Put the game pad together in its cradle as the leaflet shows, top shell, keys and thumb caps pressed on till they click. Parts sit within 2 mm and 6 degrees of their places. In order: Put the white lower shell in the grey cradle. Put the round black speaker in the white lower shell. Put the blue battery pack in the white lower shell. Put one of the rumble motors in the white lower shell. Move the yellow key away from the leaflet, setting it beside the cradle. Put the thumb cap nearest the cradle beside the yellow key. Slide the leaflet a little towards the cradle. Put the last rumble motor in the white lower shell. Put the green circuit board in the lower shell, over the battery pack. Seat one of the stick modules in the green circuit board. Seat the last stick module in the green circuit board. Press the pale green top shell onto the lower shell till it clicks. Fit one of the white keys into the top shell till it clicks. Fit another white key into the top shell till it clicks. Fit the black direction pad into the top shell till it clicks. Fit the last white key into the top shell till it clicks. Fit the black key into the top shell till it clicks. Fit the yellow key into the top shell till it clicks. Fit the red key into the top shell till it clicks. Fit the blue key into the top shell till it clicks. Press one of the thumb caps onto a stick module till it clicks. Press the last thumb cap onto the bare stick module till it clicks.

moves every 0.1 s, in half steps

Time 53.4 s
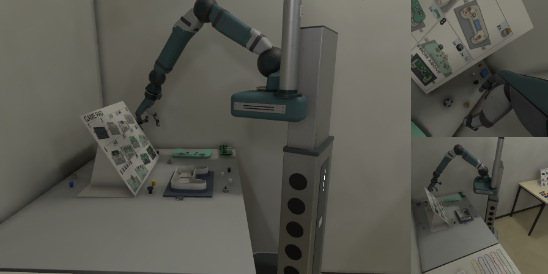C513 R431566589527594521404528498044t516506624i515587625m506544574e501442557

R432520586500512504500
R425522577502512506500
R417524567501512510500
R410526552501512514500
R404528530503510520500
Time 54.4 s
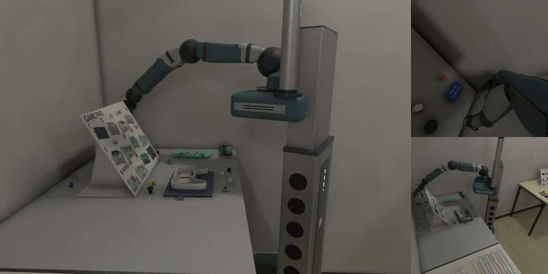C513 R389583600505598518401502514044t516506624i515587625m506544574e485482563

R487528483499500508500
hold
hold
hold
R493514484500498500500
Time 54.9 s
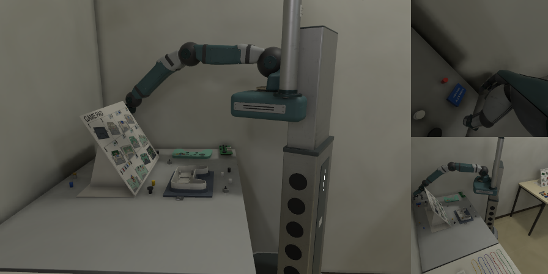C513 R388586598502598518401500514044t516506624i515587625m506544574e484485562

R486528469500494500500
R484534465500494500500
R488536469500496500500
R493532480
R495528490500498500500
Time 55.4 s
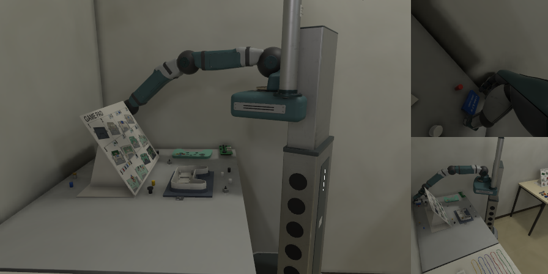C513 R385594591502598518401500510044t516506624i515587625m506544574e483493559

R498516496
hold
hold
R500500500t499505500i500494500
hold
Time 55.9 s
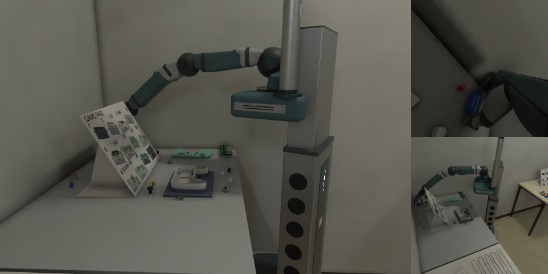C513 R384596591502598518400500510042t515507624i515586625m506544574e483495558

Rt500505500i501494500
Rt500504500i500495500
Rt500503500i500495500
Rt500503500i500495500
Rt500499500i500500501
Rt501503500i501497500m500500499
Rm500500497
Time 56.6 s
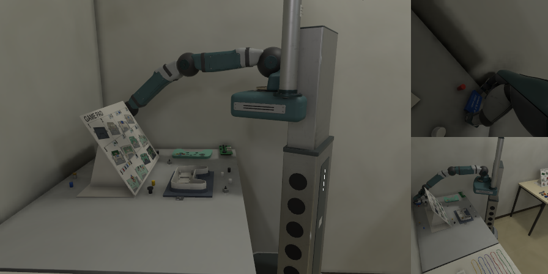C513 R384596591502598518400500510033t515513624i515577625m506544573e482495558

Rt500505500i500495500
Ri500496500m500500497
Rm500500497
hold
R500500500498502500500
R500502502492512501500
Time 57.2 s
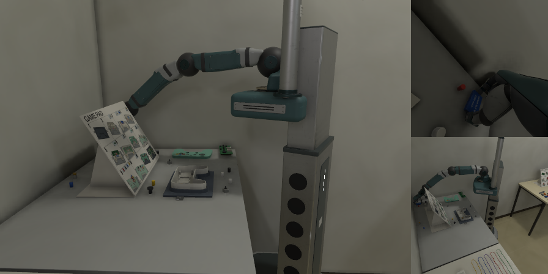C513 R384596591502598518400500510032t515513624i515577626m507544569e482495558

R500502504484522503500
R502502506478532505500
R501502508473540508500
R504502506471542510500
R504502506471542512500
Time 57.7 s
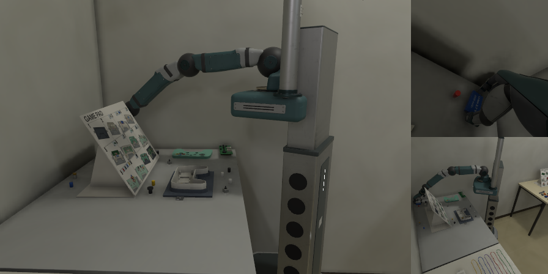C513 R384596591499600499407499536032t515513624i515577626m507544569e483495560

R504502506473542514500
R506502506473542518500
R508504505473542520500
R508504503474538522500
R506504502481530519500
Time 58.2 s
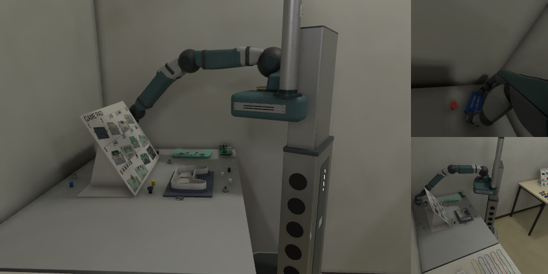C513 R385596591475594476430500571032t514513624i515577626m507544569e484491561

R504506502487520515500t501503500
R502504500493510510500t500501500i500499500
R500504500t500499500i500501500
Rt500497500i500503500
Rt500496500i500503500
